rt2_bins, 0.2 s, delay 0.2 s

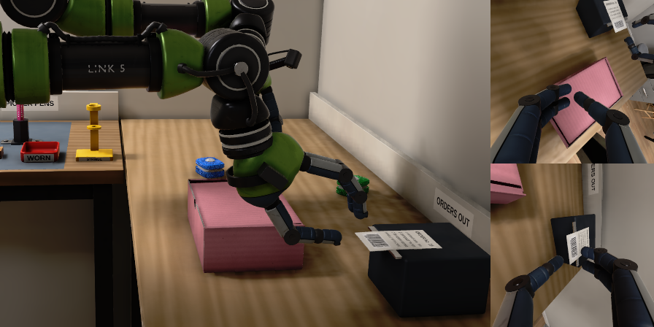R 556 -192 103, 82 -1 -58, 58 -1 82, 26, tips 0 -22 146, 12 21 147, -12 21 147. L 516 66 133, 16 -50 -85, -55 -76 34, 4, tips 0 11 146, 12 -10 147, -12 -10 147. Base. Camera 275 -1004 410, 19 94 -27, 98 -18 4

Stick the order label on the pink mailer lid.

0 138 128 121 128 128 128 235 128 131 128 128 125 128 128 125 128 128 128 128 128 128 128 248 128 128 128 128 128 128 128 128 128 128 128 128
